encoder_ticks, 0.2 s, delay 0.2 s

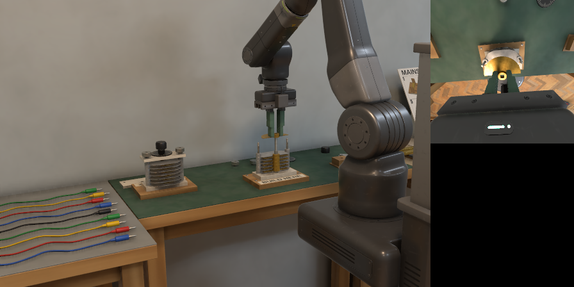R joints -11 28 101 0 51 10, 468 12 146, -1 0 -100, 1 -100 0, 18. Torso joints 513. Base. Camera -826 749 494, 89 -38 -25, -40 -92 -3
1926,2364,3202,2050,2629,2164,18,513,0,0,2048

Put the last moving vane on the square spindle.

1927,2373,3206,2050,2616,2163,0,513,0,0,2048
